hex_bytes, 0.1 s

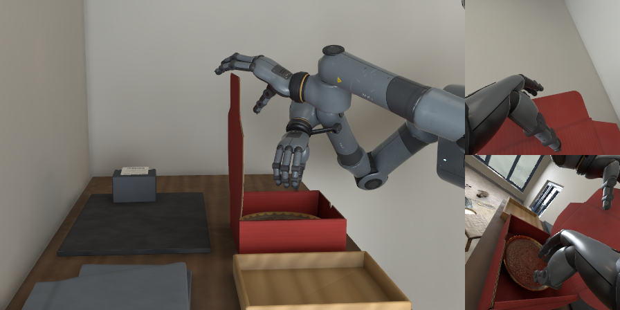R 148 335 1578, -10 96 -25, -35 -27 -90, 28, tips 17 25 123, 26 69 124, 6 69 125, -15 69 121. L 23 99 1487, -67 45 59, 58 82 3, 96, tips 17 13 122, 29 -106 123, 6 -107 125, -18 -107 121. Base. Camera 454, 0 17 99, 100 0 0

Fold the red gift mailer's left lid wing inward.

7C07E87DF7D781E845AEB80080080080080080080080080080080080080282D80B800800800000800800800800800800800800800800800800800800800
